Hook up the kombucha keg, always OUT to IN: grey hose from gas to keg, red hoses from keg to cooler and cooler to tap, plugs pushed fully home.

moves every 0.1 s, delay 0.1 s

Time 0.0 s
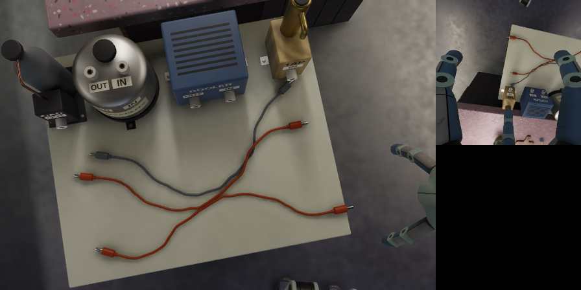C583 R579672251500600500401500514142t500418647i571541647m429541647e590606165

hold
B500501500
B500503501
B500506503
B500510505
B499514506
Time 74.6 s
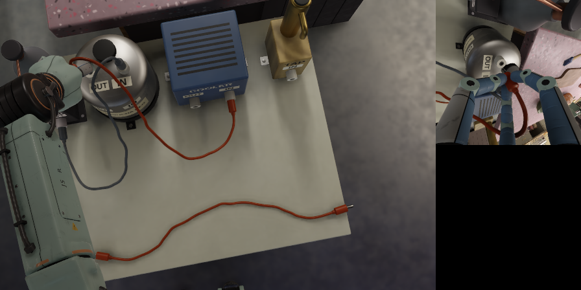C583 R432706314501588548509452587011t500489645i514505646m485505646e464640204

R502512508501500497500t500510494i482493490m518493490
R501508501
hold
hold
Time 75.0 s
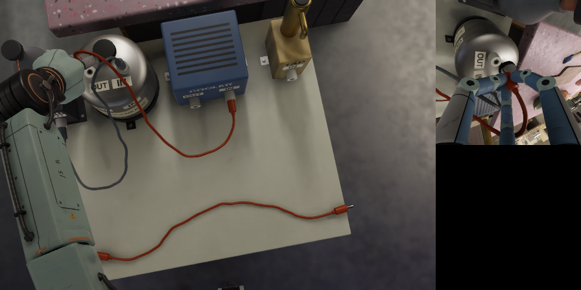C583 R432710316503587549507451587011t500489645i513505646m485504646e463642206

hold
hold
R501506500502500500500
R502511500503500499500
R502512500503500498500
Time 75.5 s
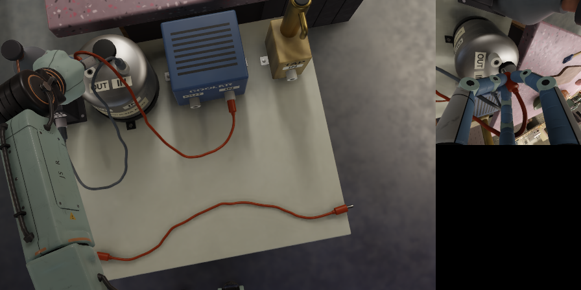C583 R433711316503587550508450586011t500489645i513505646m485504646e463642206

R501512499
R501511499501500499500
R501509500
R500508500
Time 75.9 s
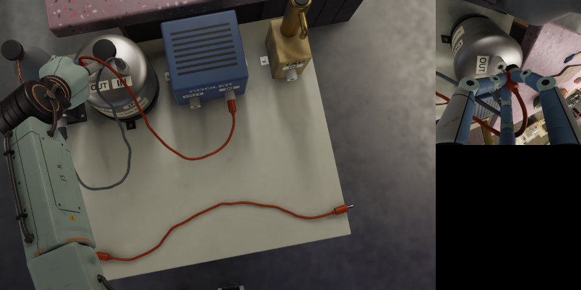C583 R433716316505585553506447585011t500489645i513505646m485504646e463641205

R500508500
R500505500
hold
R500502501
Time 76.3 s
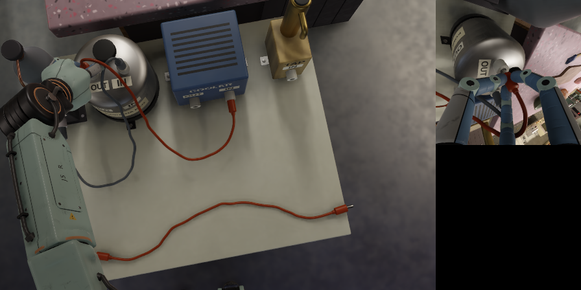C583 R433718316505585553506447585011t500489645i513505646m485504646e463642206

hold
Rt500512494i480491489m521492489
R500504501t500515492i476489485m525490485
R500506501t500516491i475488484m525490484
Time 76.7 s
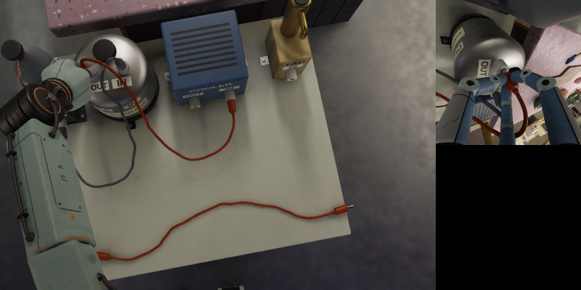C583 R433718316505585553506447585011t500489645i513505646m485504646e463642206

R500508501m526489484
R500511501
R500513501
R500511501
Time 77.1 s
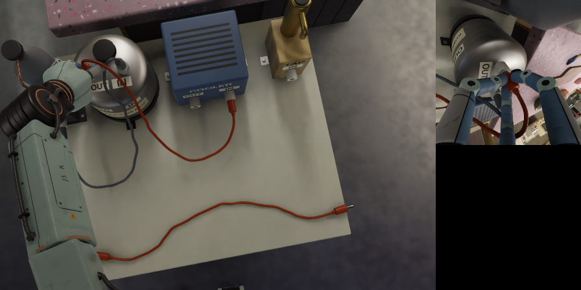C583 R433720316505585553506447584010t500491644i513506646m485505646e463643206

R501510501
hold
hold
hold
